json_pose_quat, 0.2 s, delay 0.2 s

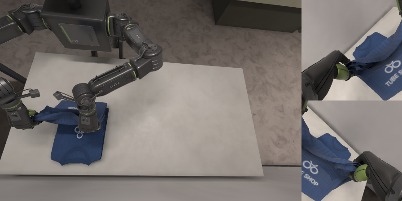R 540 -134 1042, -16 -3 -99, 98 12 -16, 2, tips 16 34 126, 21 52 126, 2 49 126, -13 47 122, -28 49 109. L 542 104 1043, -18 2 -98, -97 14 18, 2, tips 14 -35 126, 23 -51 126, 6 -53 127, -13 -47 122, -28 -49 110. Base. Camera 644 323 1740, -31 9 -95, -3 99 10
{"right": {"position": [0.540, -0.134, 1.042], "rotation": [0.052, -0.659, -0.748, 0.063], "gripper": 0.002, "thumb": [0.016, 0.034, 0.126], "index": [0.021, 0.052, 0.126], "middle": [0.002, 0.049, 0.126], "ring": [-0.013, 0.047, 0.122], "little": [-0.028, 0.049, 0.109]}, "left": {"position": [0.542, 0.104, 1.043], "rotation": [0.060, 0.653, -0.752, -0.066], "gripper": 0.002, "thumb": [0.014, -0.035, 0.126], "index": [0.023, -0.051, 0.126], "middle": [0.006, -0.053, 0.127], "ring": [-0.013, -0.047, 0.122], "little": [-0.028, -0.049, 0.110]}, "base": [0.000, 0.000, 0.000]}

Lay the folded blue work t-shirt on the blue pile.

{"right": {"position": [0.555, -0.134, 1.031], "rotation": [0.066, -0.661, -0.743, 0.076], "gripper": 0.000, "thumb": [0.019, 0.070, 0.109], "index": [0.019, 0.032, 0.117], "middle": [0.005, 0.039, 0.121]}, "left": {"position": [0.559, 0.104, 1.033], "rotation": [0.070, 0.652, -0.751, -0.077], "gripper": 0.000, "thumb": [0.019, -0.073, 0.108], "index": [0.019, -0.033, 0.118], "middle": [0.005, -0.042, 0.121], "little": [-0.027, -0.049, 0.110]}}
